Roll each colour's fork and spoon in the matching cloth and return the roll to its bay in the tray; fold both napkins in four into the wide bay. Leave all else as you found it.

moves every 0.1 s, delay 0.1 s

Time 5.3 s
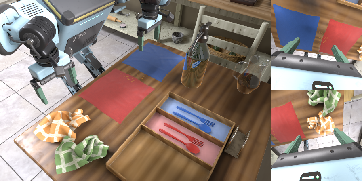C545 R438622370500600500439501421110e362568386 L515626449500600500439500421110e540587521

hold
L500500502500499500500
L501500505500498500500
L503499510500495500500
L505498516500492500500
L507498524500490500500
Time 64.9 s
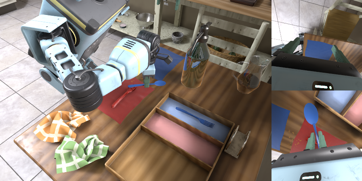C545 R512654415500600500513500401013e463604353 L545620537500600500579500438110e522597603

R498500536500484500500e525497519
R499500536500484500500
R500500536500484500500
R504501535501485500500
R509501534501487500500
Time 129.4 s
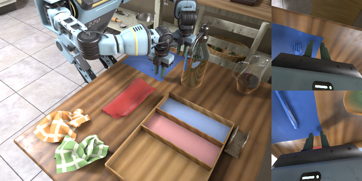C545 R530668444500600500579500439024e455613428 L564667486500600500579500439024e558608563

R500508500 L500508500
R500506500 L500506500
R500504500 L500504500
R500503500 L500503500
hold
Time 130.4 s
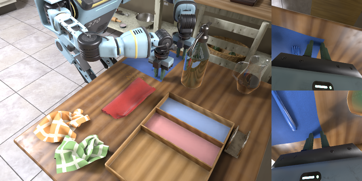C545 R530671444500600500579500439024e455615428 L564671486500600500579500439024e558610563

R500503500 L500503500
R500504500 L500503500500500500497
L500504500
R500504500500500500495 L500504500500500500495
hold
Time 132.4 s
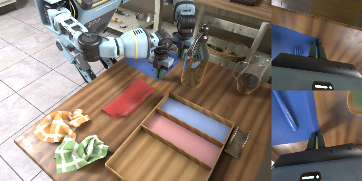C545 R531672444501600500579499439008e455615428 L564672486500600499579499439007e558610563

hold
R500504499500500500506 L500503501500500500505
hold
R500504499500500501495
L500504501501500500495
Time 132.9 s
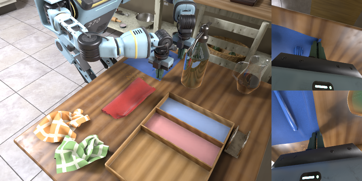C545 R531672444501600500579499439005e455615428 L564672486500600499579499439004e558610563

R499503500
hold
hold
R500504499
hold
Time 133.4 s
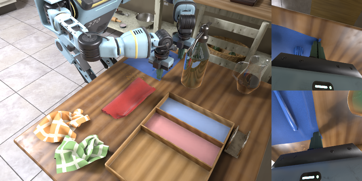C545 R531672444500600500579500439000e455615428 L564672486500600500579499439001e558610563

hold
R499503500
R499502500
R500500499
R500498500500500500522
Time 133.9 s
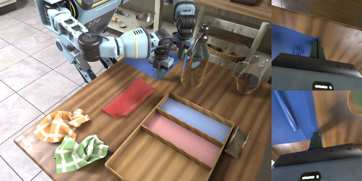C545 R530672444500600500579500439000e455615428 L564672486500600500579499439001e558610563

R500497501
R499496502501500500532
hold
R500499501
hold
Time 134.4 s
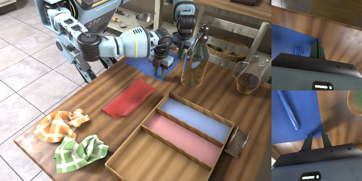C545 R530670445500600501579500439032e455615428 L564672486500600500579499439001e558610563

hold
hold
hold
hold
hold
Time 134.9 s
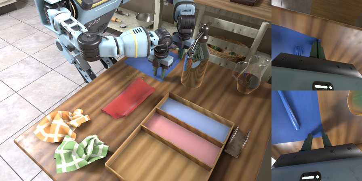C545 R530670445500600501579500439032e455615428 L564672486500600500579499439001e558610563

R501501500
hold
hold
hold
R501502499
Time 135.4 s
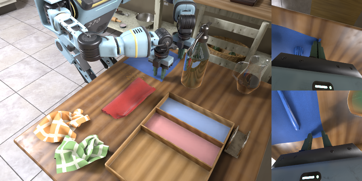C545 R530670445500600501579500439032e455615428 L564672486500600500579499439001e558610563

R502504498
R503505499
R503504499
hold
hold
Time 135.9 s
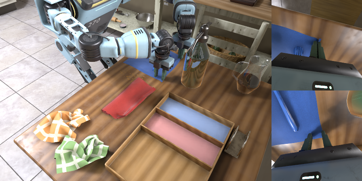C545 R531672445500600501579500439032e456616428 L564672486500600500579499439001e558610563

hold
hold
R501503500
hold
R500504500
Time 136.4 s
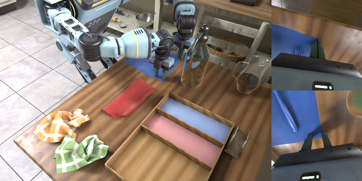C545 R531672445500600501579500439032e456616429 L564672486501600500579499439001e558610563

hold
hold
R500503500500499501494
hold
R499504501500500500490
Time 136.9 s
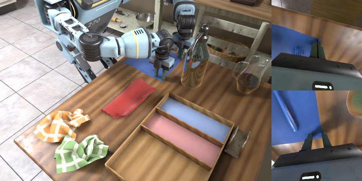C545 R531672445500600500580500439026e456616429 L564672486501600500579499439001e558610563

hold
R498503501500500501496
R498504501
R498504501500500500496
hold
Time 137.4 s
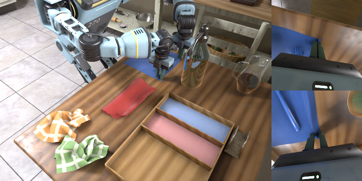C545 R531672445500600500579500439014e456616428 L564672486500600500579499439001e558610563

R498503501501500501496
R498504501
R499504501500500501497
R498504501
R498504501500500500495
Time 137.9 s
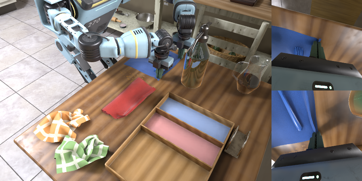C545 R530672445500600500579500439003e455616428 L564672486501600500579499439001e558610563

R498504501
hold
hold
hold
hold
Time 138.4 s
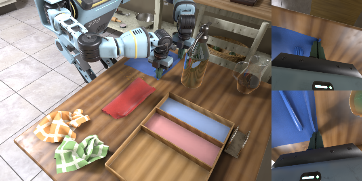C545 R530672446501600500579499439002e455616428 L564672486500600500579499439001e558610563

R499503501 L500503501
R498501501 L500501501500500500500
R498499502499500500500 L499499501499500499500
R498496502498500498500 L498496502499500498500
R498493502498500497500 L497492502498500498500
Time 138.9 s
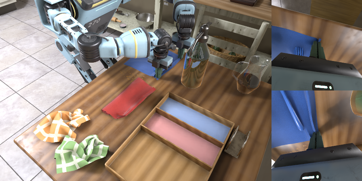C545 R530671446501600499579499439002e454616427 L563671486502600499579498439001e558610563

R497492502498500497500 L496491503498500497500
R497492503497500496500 L495491504497500495500
R496493503496500495500 L494492504496500495500
R496493504495500495500 L494492505496500495500
R496494504495500495500 L493493505496500495500
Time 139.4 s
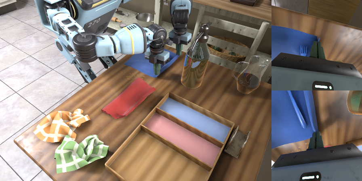C545 R528667448509599493579489439002e451614425 L561667488509599493579489439001e560607568

R495494504496500494500 L493494505495500494500
R494495504496500494500 L493495505495500494500
R494497504495500494500 L492496506495500494500
R494499506495500493500 L492498507495500493500
R493499506495500493500 L492499507495500493500
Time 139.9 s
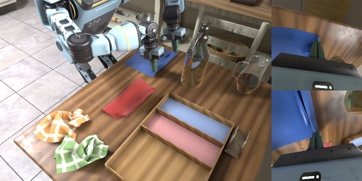C545 R525665450520597484577474441002e447613422 L556664491521597484576474441001e562605575

R492499506495500494500 L491499506495500494500
R493500505494500493500e493497496 L492500505495500493500
R493501505494500493500 L492501505494500493500
R493502506494499493500 L492502506494500493500
R494503505494499493500 L493503506494500492500
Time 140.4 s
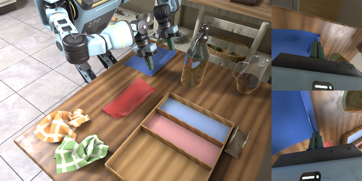C545 R521664453533591474572458445002e442612419 L552664494533591474572458445001e562605579

R494504505494500492500 L493504505494500492500e500501502
R494505505494500492500 L493505505494500493500
R494505504495500493500 L494506505495500493500
R495505504495500494500 L495507505496500493500
R496505504496500495500 L496506503496500494500
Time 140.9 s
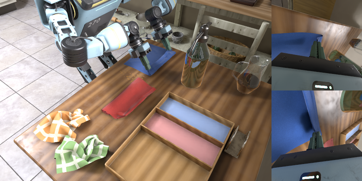C545 R517667456546582465565443450002e440615418 L548667498546582465565443450001e563606582

R496504503497500496500 L496504502496500496500
R498502501498500497500 L497503502498500497500
R499501501498500498500 L499502502499500498500
hold
L500500500
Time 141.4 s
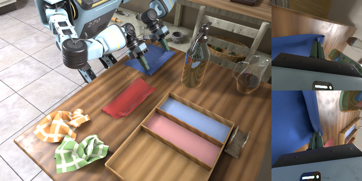C545 R516668457550577461561436453002e440617419 L547668499551577461561436453001e563609581

hold
hold
hold
hold
hold
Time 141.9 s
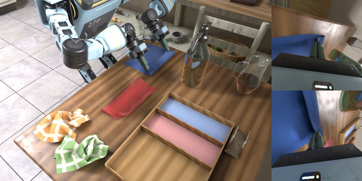C545 R516668457550577461561436453002e440617419 L547668499551577461561436453001e563609581

hold
hold
hold
hold
hold
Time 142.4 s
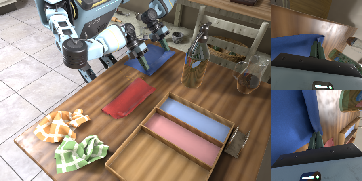C545 R516668457550577461561436453002e440617419 L547668499551577461561436453001e563609581

hold
hold
hold
hold
R500500500500500500514 L500500500500500500514
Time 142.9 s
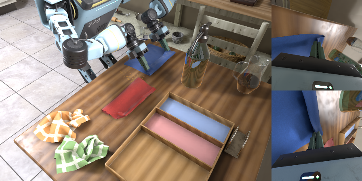C545 R516668457550577461561436453002e440617419 L547668499551577461561436453001e563609581

hold
hold
hold
hold
hold
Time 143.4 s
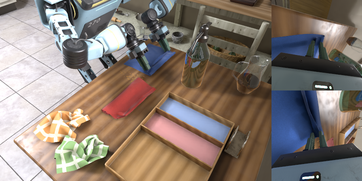C545 R516668457550577461561436453016e440617419 L547668499551577461561436453015e563609581

hold
hold
hold
hold
R499499501 L499499501
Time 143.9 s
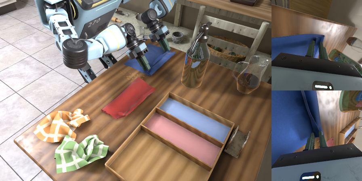C545 R516668457550577461561436453016e440617419 L547668499551577461561436453015e563609581

R498497502 L498497502
R496494503 L496494503
R494492504 L494492505
R492489506 L492489507
R490487508 L490487508500500500503
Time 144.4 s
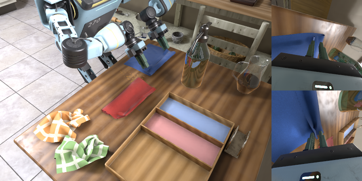C545 R514665459550577461561436453016e440616418 L545665500551577461561436453015e563608582

R489489509502500503500e501491500 L489489508502500503503
R488493509505500506504e500492500 L489493508505500506500
R489496509507500508500e499494499 L489497508506500508500
R489499509507500509504e500497500 L489498508507500509504
R489499509507500510500e501497500 L489499509508500510500
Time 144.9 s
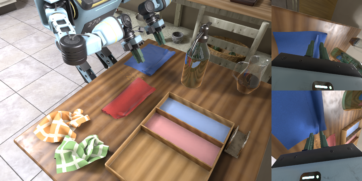C545 R507661463543584467567446449022e440612418 L538661505543584467567446449022e563605583

R488499509508500510500e500497500 L489499508508500510500e500493501
R488499509508501510500 L489499509507500510500
R488499509508501510505 L489498508507500510504
R488499510508500510500 L490499509508500510500
R488499510508500510500 L489499509508500509503
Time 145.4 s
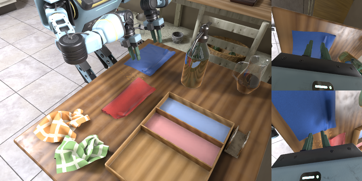C545 R501660469526595480575468442027e440611418 L532660510526595480575467442026e563602584

R489499509507500509500 L489499509508500509500
R488500509507500509503 L489500509508500510500
R488503510507500510500 L489503509507500510500
R489506509507500509500 L489506509506500509500
R490508508506500507500 L490508508506500507500
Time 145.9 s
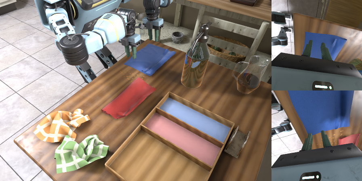C545 R494661474508599493579490439030e441612418 L526661515508599494579490439029e563603584

R492507506505500506500 L492508506505500506500
R495505504503500504500 L494506504503500504500
R497503503502500502500 L497503503502500502500
R498502502501500501500 L498501501501500501500
hold
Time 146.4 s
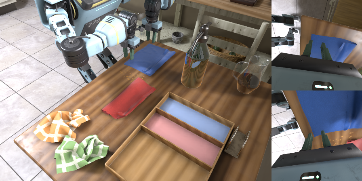C545 R491664476499600500579501439030e440615418 L523664518500600501579500439029e563605583

hold
hold
R500501499 L500501500
R500502499 L500502500
R500504498 L500504500
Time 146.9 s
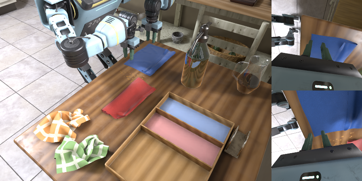C545 R491664476499600500579501439030e440616418 L523664517500600501579501439029e563606583

R499505498 L499506500
R499507497 L498508500
R499509497 L498509500e500501499
R500511498 L499510500
R500511500 L500510500
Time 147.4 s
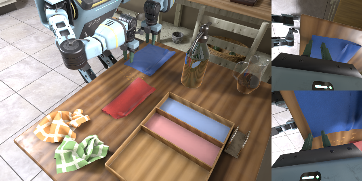C545 R490668475499600500579501439030e439618418 L522668517500600501579501439029e563607583

R500509500 L500509500
R500506500 L500506500
R500504500 L500504500
R500503500 L500503500
hold
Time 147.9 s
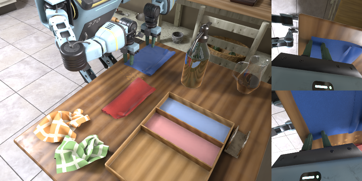C545 R490672475499600500579501439030e438620418 L522672517500600500579501439029e563609583

hold
hold
L501501500
R500502500 L501502500
L500502500
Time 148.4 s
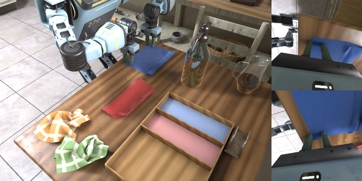C545 R490672475500600500579501439030e438620418 L522672517500600500579501439029e563609583

R500503500
L500503500
R500503500500500501494 L500503500500500500495
hold
hold
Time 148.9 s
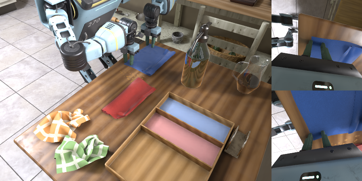C545 R491672475499600500579501439025e439620418 L522672517500600500579500439025e563609583

hold
R499502500500500500496 L501502500500500500496
hold
R500503500500500500496 L500503500500500500495
hold
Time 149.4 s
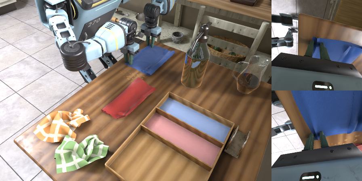C545 R490672475500600500579500439017e439620418 L522672517500600500579500439016e563609583

R499503500500500501495 L500503500501500500496
hold
R500503500500500500497 L501502500500500500496
hold
R500503499500500501497 L500503500500500500497
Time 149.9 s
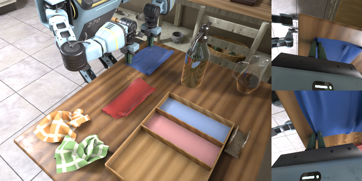C545 R490672475500600500579500439008e439620418 L522672517500600500579500439007e563609582

hold
hold
R500502500500500500500
hold
R500503500
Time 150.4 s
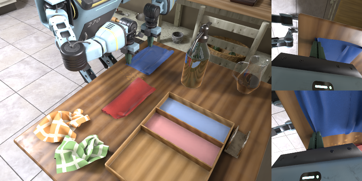C545 R490672475499600500579501439002e439620418 L522672517500600500579500439002e563609582

hold
L500502500
hold
L500503500
hold
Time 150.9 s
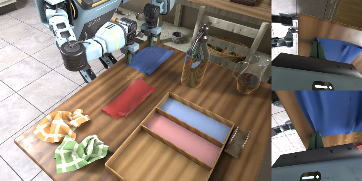C545 R490672475499600500579500439002e439620418 L522672517500600500579500439002e563609582

hold
hold
hold
hold
hold
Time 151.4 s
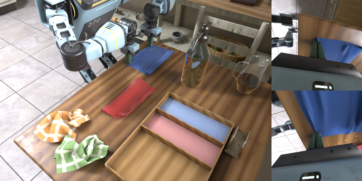C545 R490672475499600500579500439002e439620418 L522672517500600500579500439002e563609582

hold
hold
L500502501
hold
L500503500
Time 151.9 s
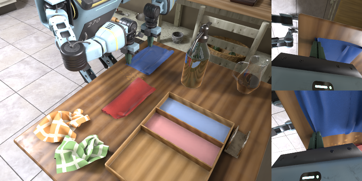C545 R490672475499600500579500439002e439620418 L522672517500600500579500439002e563609583

R499502500
hold
R500503499
hold
hold
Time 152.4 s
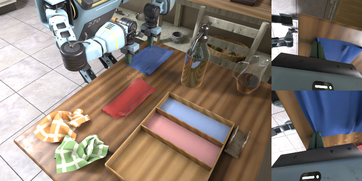C545 R490672475500600500579500439002e439620418 L522672517500600500579500439002e563609583

hold
hold
L500502500
hold
L500503500
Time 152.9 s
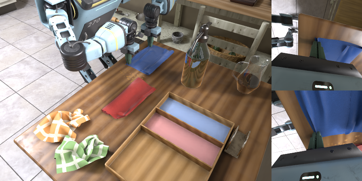C545 R490672475500600500579501439002e439620418 L522672517500600500579500439002e563609582

hold
hold
hold
hold
hold
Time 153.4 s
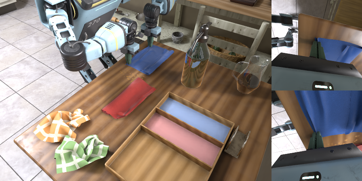C545 R490672475500600500579501439002e439620418 L522672517500600500579500439002e563609582

hold
hold
L500502500
hold
L500503500
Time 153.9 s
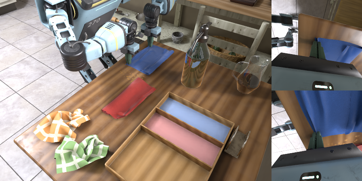C545 R490672475500600500579501439002e439620418 L522672517500600500579500439002e563609582

hold
hold
hold
hold
hold
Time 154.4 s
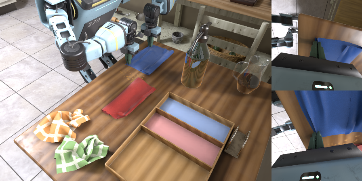C545 R490672475500600500579501439002e439620418 L522672517500600500579500439002e563609582

hold
hold
L500502500
hold
L500503500
